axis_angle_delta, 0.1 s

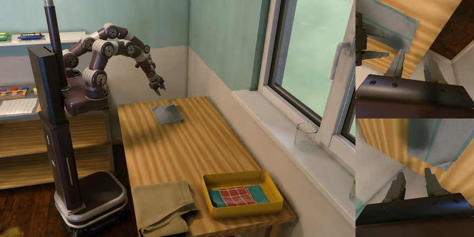R 594 -59 146, 51 17 -84, -85 -2 -53, 44. L 590 50 199, 10 -24 -97, 19 96 -22, 45. Base. Camera -583 -1749 1074, 54 69 -49, 79 -61 1

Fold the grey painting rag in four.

right position: 0.0 -0.1 0.0; rotation: -0.42 0.59 0.69 0.7; gripper: 4.4
left position: -0.1 0.0 0.0; rotation: 0.77 -0.62 -0.14 0.1
base: 0.0 0.0 0.0
